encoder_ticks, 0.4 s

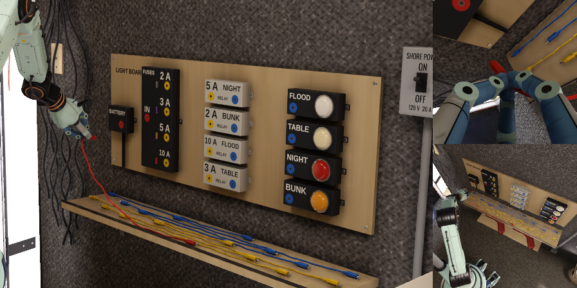R joints -55 34 96 84 -27 107, 451 518 231, 68 33 -65, -56 -34 -76, 0, tips 0 -2 147, 6 5 148, -5 6 148. Torso joints 246. Base. Camera -320 -1475 583, 52 84 -18, 85 -52 2
1418,2434,3142,3002,1739,3269,0,0,-2,147,6,5,148,-5,6,148,246,0,0,2048

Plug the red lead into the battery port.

1390,2501,3029,3032,1566,3368,70,0,38,108,-39,-22,87,40,-23,87,246,0,0,2048
